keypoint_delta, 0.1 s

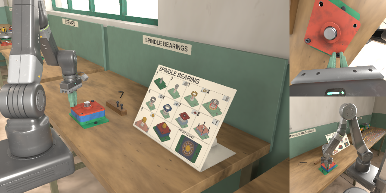R -354 505 1203, 0 100 0, -37 0 -93, 12. Base. Camera 576, -1 37 93, 100 2 0

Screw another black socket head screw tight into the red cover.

R501498500518501499480501503 B500500500
